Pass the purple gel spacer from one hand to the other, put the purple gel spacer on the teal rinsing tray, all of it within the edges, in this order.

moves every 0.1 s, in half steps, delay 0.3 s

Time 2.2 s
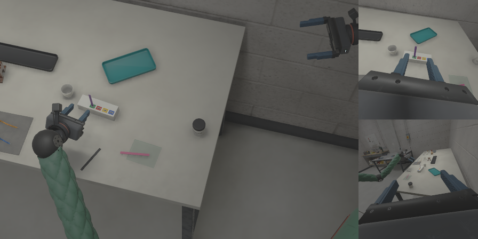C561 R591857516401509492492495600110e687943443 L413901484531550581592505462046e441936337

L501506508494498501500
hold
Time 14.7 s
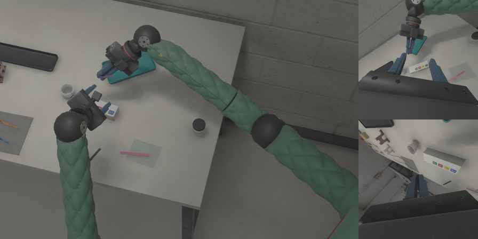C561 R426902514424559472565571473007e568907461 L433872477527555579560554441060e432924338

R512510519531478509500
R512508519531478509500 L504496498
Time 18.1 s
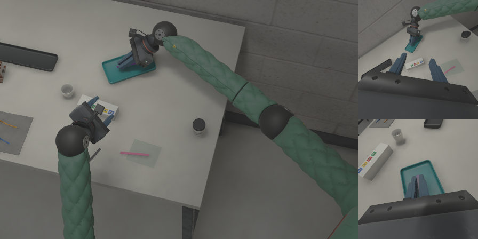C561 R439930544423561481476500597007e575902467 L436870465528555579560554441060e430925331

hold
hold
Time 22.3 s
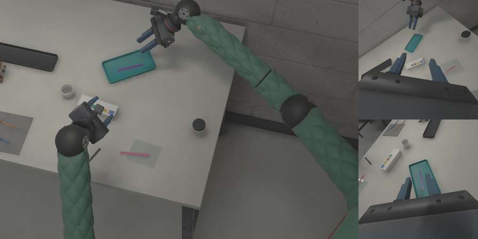C561 R459907549423561481476500597036e593901475 L436870465528555579560554441060e430925331

hold
hold
hold
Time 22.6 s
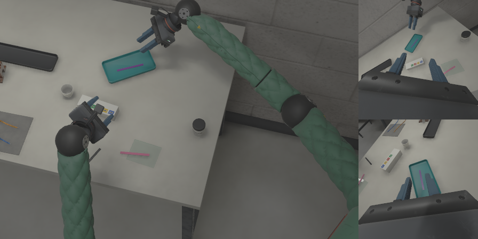C561 R459907549423561481476500597036e593901475 L436870466528555579560554441060e430925331

hold
hold
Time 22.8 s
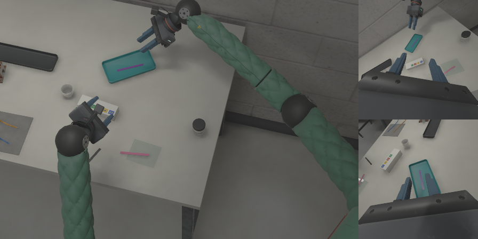C561 R459907549423561481476500597036e593901475 L436870465528555579560554441060e430925331

hold
hold
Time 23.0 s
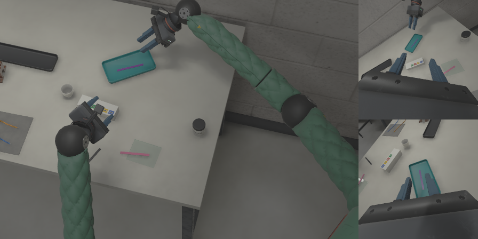C561 R459907549423561481476500597036e593901475 L436870465528555579560554441060e430925331

hold
hold
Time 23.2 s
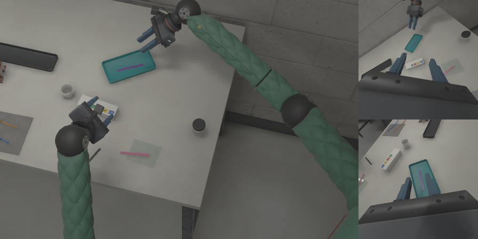C561 R459907549423561481476500597036e593901475 L436870465528555579560554441060e430925331

hold
hold
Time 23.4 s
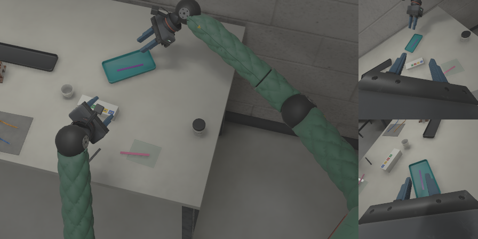C561 R459907549423561481476500597036e593901475 L436870465528555579560554441060e430925331

done
